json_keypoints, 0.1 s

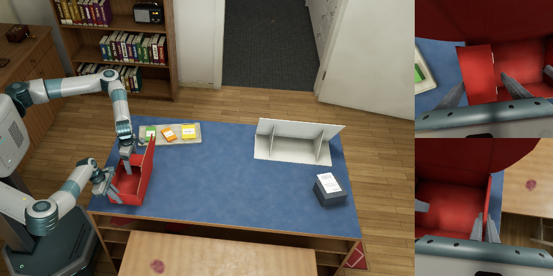R 602 -67 32, 42 0 -91, 0 -100 0, 8. L 607 141 53, 0 0 -100, 0 -100 0, 100. Base. Camera 1117 -955 1429, -7 69 -72, 99 11 1
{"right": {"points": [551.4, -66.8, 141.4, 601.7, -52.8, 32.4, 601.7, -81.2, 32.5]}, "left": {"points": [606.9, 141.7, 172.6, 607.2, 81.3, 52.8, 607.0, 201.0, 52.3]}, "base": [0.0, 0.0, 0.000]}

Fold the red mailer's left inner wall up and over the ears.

{"right": {"points": [551.9, -66.7, 140.5, 601.9, -53.7, 31.4, 601.9, -80.2, 31.5]}, "left": {"points": [614.7, 134.6, 222.2, 614.7, 70.5, 104.4, 614.5, 190.1, 100.1]}, "base": [-0.1, 0.0, 0.000]}
